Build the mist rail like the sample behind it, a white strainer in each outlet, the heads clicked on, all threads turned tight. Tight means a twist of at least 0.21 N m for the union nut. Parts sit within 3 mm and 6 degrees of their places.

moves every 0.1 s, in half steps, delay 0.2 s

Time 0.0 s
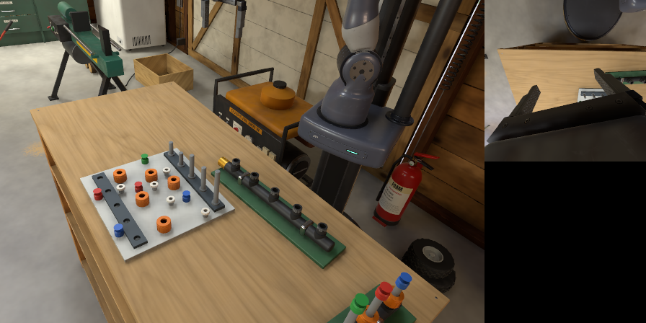C537 R488569499499600500583501444110e569489490

hold
B500499495
B498496482
B496492464
B495488449
R500500502 B495486440
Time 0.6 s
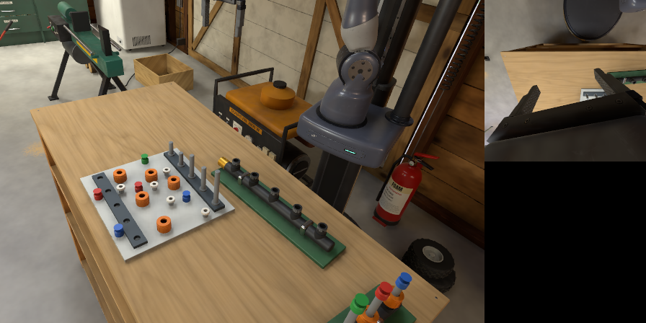C537 R487569506499600500580501440110e568489493

B494486436
B494487438
B495488447
B496491460
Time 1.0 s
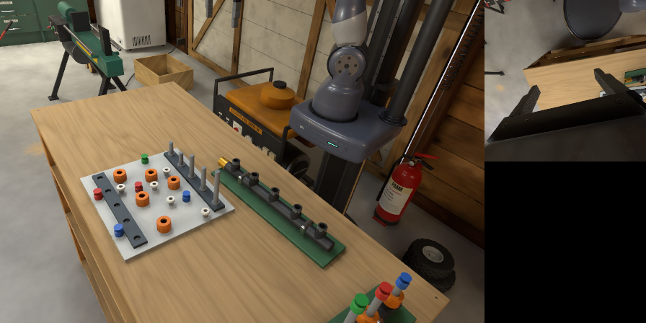C537 R486569532499600500567500426110e564489504

B497495476
hold
hold
hold
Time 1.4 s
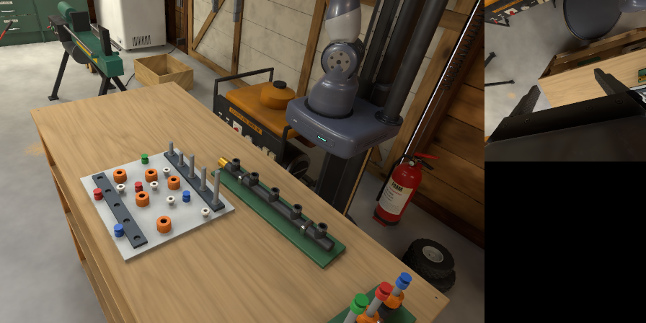C537 R488569544499600500561500421110e563489510

hold
hold
R500500482500500500460
R498502459500500500460
R497506437500500500460
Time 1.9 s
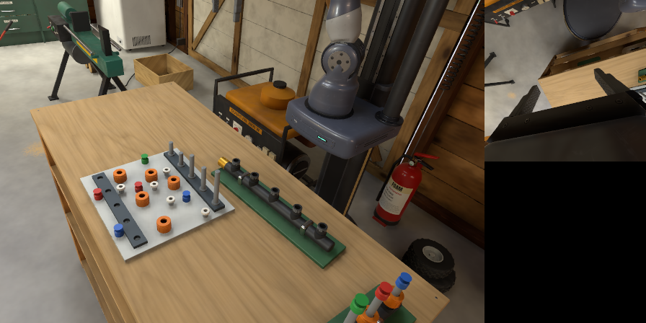C537 R488569543499600500561501421109e563489509

R495510419498500500460
R495512404500500500460
R494514396500500500460
R495516392500500500465
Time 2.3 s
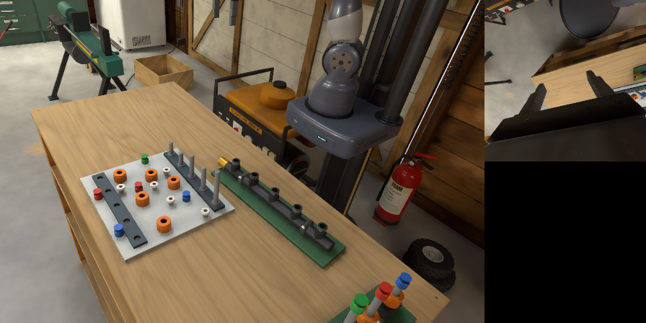C537 R487570528500600500561500421073e565489505

R495518390
R495518392
R493518392
R492520394
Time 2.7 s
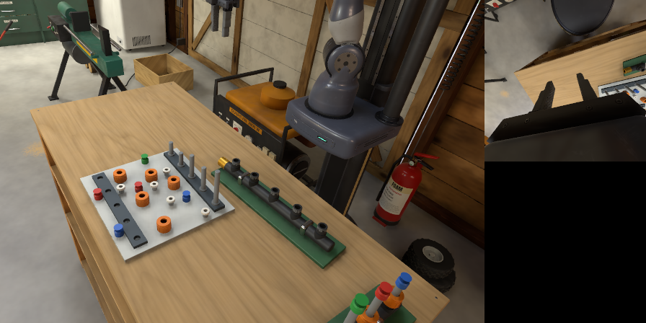C537 R486574504500600501561501421037e565488501

R494522394
R493522392498498500500
R493520392
R493522392
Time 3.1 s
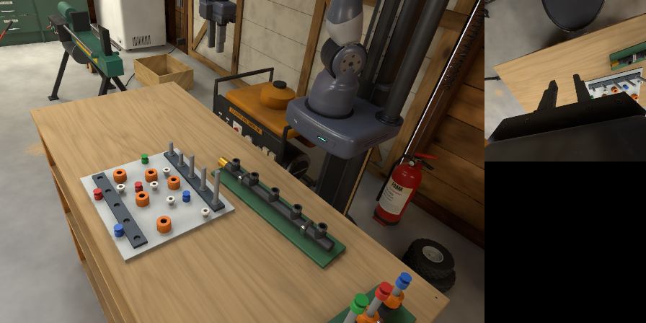C537 R484579481500600501561501421034e560490496

R492522394
R492522394
R492522394
R492524394
